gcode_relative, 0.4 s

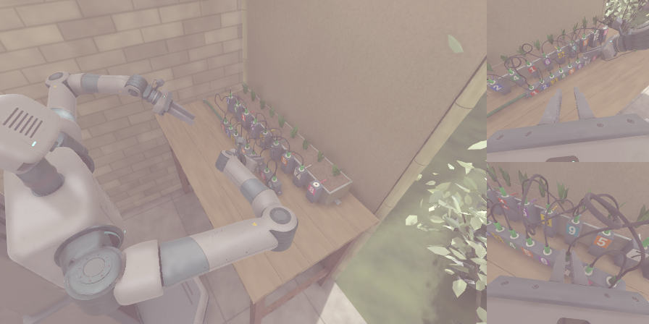R 734 42 75, 80 19 -58, 23 -97 0, 12. L 551 321 216, 61 -42 -67, -57 -82 0, 30. Base. Camera 219 -554 885, 40 56 -73, 81 -59 -1

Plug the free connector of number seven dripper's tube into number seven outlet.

T1 G91 G1 X0.4 Y-0.2 Z-0.5 A0.1 B-0.1 C1.0 S0.3
T2 G91 G1 X0.3 Y0.0 Z-0.2
